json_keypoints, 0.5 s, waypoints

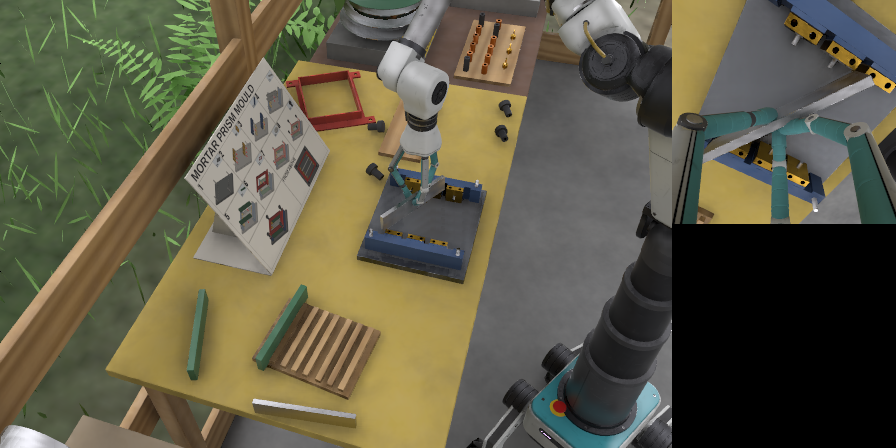R 214 -478 89, 5 4 -100, -52 85 1, 7, tips 0 -14 199, -5 3 194, -9 -1 200. Base. Camera 993 222 1166, -41 -53 -74, -76 65 -4
{"arm": {"points": [208.8, -482.4, 209.0, 221.3, -489.3, 89.1, 207.4, -466.5, 89.3], "thumb": [0.0, -14.2, 199.1], "index": [-4.8, 2.8, 194.3], "middle": [-9.3, -0.9, 199.7]}, "base": [0.0, 0.0, 0.000]}

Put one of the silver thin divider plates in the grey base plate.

{"arm": {"points": [206.5, -480.9, 205.9, 225.9, -505.4, 85.9, 193.9, -451.8, 86.0], "thumb": [1.0, 17.5, 185.6], "index": [-25.5, -14.6, 179.9], "middle": [27.0, -23.7, 177.7]}, "base": [0.0, -0.2, 0.000]}
